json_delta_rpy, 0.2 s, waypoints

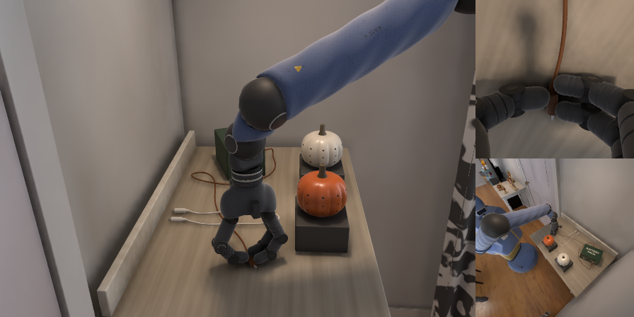R 641 197 5, -5 1 -100, -18 -98 -1, 4, tips 0 -17 159, 15 8 161, -15 12 160. Base. Camera -25 560 586, 81 -42 -42, -47 -88 -4

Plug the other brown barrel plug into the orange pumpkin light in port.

{"arm": {"position": {"x": 0.1, "y": 0.1, "z": -0.3}, "grip": 0.00, "thumb": {"thumb_x": 0.0, "thumb_y": 3.4, "thumb_z": -1.6}, "index": {"index_x": 0.0, "index_y": -2.8, "index_z": -1.8}, "middle": {"middle_x": 0.0, "middle_y": -3.5, "middle_z": -1.4}}}
